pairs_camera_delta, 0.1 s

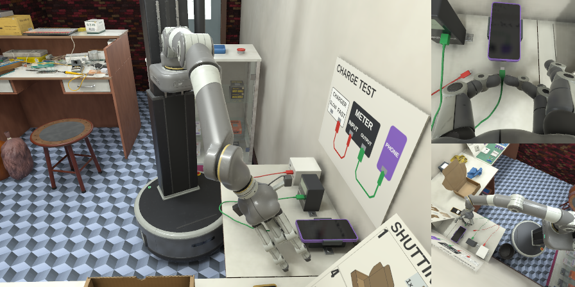R 185 233 762, 60 68 42, 3 51 -86, 5, tips 0 -17 158, 30 93 177, 0 11 161, -30 93 177. Base. Camera 644, 0 -85 -52

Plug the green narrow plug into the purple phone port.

position x=+2 y=+1 z=+0 rotation rx=-0.1 ry=+0.2 rz=+0.0 grip=-5 thumb thumb_x=+0 thumb_y=+8 thumb_z=-5 index index_x=+0 index_y=+1 index_z=+0 middle middle_x=+0 middle_y=-11 middle_z=-7 ring ring_x=+0 ring_y=+1 ring_z=+0 | base forward=+0 left=+0 turn_left=+0.0
